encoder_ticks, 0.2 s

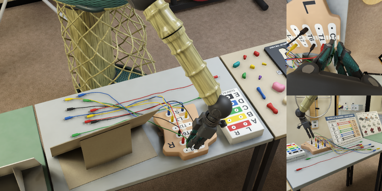R joints 110 29 7 69 142 59 -27, 783 -567 86, -30 -18 -94, 49 -87 1, 11. Torso joints 765. Camera 1133 -1498 1464, -35 57 -74, 86 50 -2
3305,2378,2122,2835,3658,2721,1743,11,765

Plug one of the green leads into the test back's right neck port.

3296,2377,2125,2827,3659,2727,1741,0,765
